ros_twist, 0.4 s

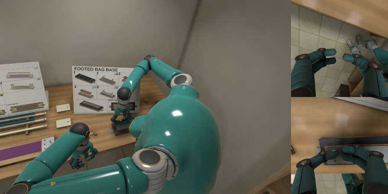R 316 -144 838, 1 1 -100, -70 -71 -2, 12, tips 0 -14 126, 12 15 130, -12 15 130. L 339 178 880, 0 0 -100, -50 -87 0, 14, tips 0 16 129, 12 -15 131, -12 -15 131. Base. Camera 20 503 1700, 20 -72 -66, -92 -37 14

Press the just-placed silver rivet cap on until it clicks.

right_twist: {linear: {x: -0.001, y: 0.000, z: 0.008}, angular: {x: 0.00, y: 0.00, z: 0.00}}
right_gripper: {position: 0.016}
right_thumb: {thumb_x: 0.000, thumb_y: -0.002, thumb_z: 0.004}
right_index: {index_x: 0.000, index_y: 0.000, index_z: 0.000}
right_middle: {middle_x: 0.000, middle_y: 0.000, middle_z: 0.000}
left_twist: {linear: {x: 0.000, y: 0.000, z: 0.000}, angular: {x: 0.00, y: 0.00, z: 0.00}}
left_gripper: {position: 0.014}
left_thumb: {thumb_x: 0.000, thumb_y: 0.000, thumb_z: 0.000}
left_index: {index_x: 0.000, index_y: 0.000, index_z: 0.000}
left_middle: {middle_x: 0.000, middle_y: 0.000, middle_z: 0.000}
cmd_vel: {linear: {x: 0.000, y: 0.000}, angular: {z: 0.000}}
